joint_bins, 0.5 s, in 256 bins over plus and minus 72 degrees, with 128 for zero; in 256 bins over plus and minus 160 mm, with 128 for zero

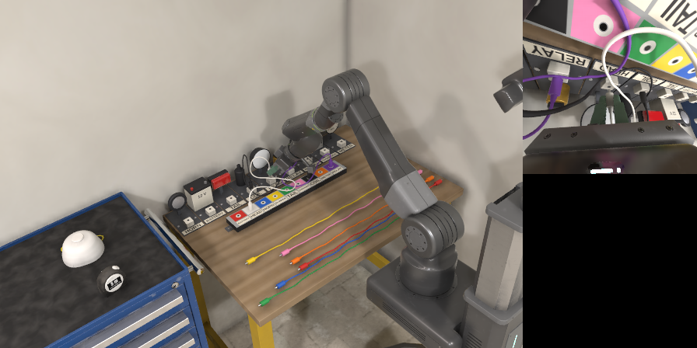R joints 2 58 67 53 27 -75, 766 14 60, 59 34 -73, -50 87 0, 13. Torso joints 465. Base. Camera -547 873 1205, 68 -42 -59, -58 -81 -9

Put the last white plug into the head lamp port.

128 132 127 133 127 122 1 128 128 128 128
